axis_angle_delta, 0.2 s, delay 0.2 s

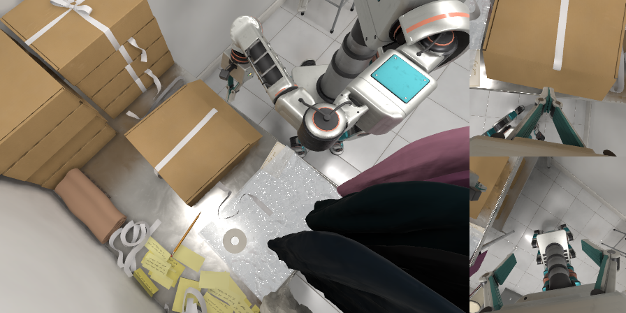R 342 5 315, 0 0 -100, 0 -100 0, 144. L 578 235 105, 24 20 -95, 64 -77 0, 0. Camera 568 729 946, 1 -30 -95, -100 7 -3

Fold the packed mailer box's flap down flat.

right position: 0.0 0.0 0.0; gripper: 14.4
left position: 0.5 0.4 -1.5; rotation: 0.95 -0.22 0.21 0.1; gripper: 0.0
